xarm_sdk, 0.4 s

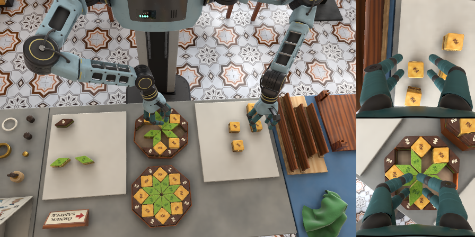R 396 -4 846, 30 25 -92, 64 -77 0, 6, tips 19 -13 128, 19 9 127, -19 21 131, -19 -20 131. L 436 405 834, 39 3 -92, 9 -100 0, 50, tips 19 33 131, 19 -33 131, -19 -33 131, -19 33 131. Base. Camera 823 -18 1808, -40 8 -91, 7 100 6
right.set_servo_cartesian([396.4, -3.5, 845.8, -179.8, -23.0, 39.6])
right.set_gripper_position(44)
right.move_thumb(18.6, -12.5, 128.4)
right.move_index(18.6, 9.4, 127.3)
right.move_middle(-18.6, 20.9, 130.6)
right.move_ring(-18.6, -19.8, 130.8)
left.set_servo_cartesian([435.8, 404.7, 833.9, 179.8, -23.2, 5.3])
left.set_gripper_position(383)
left.move_thumb(18.6, 33.5, 131.1)
left.move_index(18.6, -33.1, 131.2)
left.move_middle(-18.6, -33.1, 131.0)
left.move_ring(-18.6, 33.3, 130.7)
base.move(0.0, 0.0, 0.0)

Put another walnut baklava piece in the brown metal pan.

right.set_servo_cartesian([396.7, -5.3, 845.6, -179.8, -23.1, 39.5])
right.move_thumb(18.6, -12.8, 128.2)
right.move_index(18.6, 9.1, 126.9)
right.move_middle(-18.6, 8.4, 126.3)
right.move_ring(-18.6, -7.5, 126.4)
left.set_servo_cartesian([435.4, 402.7, 833.9, 179.8, -23.2, 5.3])
left.move_thumb(18.6, 33.6, 131.1)
left.move_index(18.6, -32.9, 131.2)
left.move_middle(-18.6, -32.9, 131.0)
left.move_ring(-18.6, 33.6, 130.7)
base.move(0.1, -0.1, 0.0)
